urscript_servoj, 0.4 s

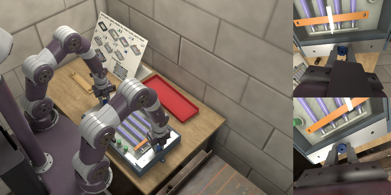R joints 1 19 39 101 0 21 105, 392 -194 79, 0 0 -100, 96 -27 0, 28. L joints 2 20 35 106 -1 18 -107, 386 203 78, 0 0 -100, -96 27 0, 28. Torso joints 771. Base. Camera -128 -682 1241, 45 48 -75, 73 -68 -1
servoj([0.0164, 0.3291, 0.6829, 1.7696, 0.0023, 0.3632, 1.8267]) # right
rq_move(180) # right
servoj([0.0397, 0.3540, 0.6191, 1.8453, -0.0165, 0.3197, -1.8698]) # left
rq_move(179) # left
set_torso([0.771])
set_base([0.000, 0.000, 0.0000])

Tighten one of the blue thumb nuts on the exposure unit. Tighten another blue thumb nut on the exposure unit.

servoj([0.0174, 0.3308, 0.6786, 1.7723, 0.0122, 0.3597, 2.3847]) # right
rq_move(209) # right
servoj([0.0366, 0.3566, 0.6185, 1.8470, -0.0096, 0.3149, -2.4439]) # left
rq_move(209) # left
set_base([0.000, 0.000, -0.0002])
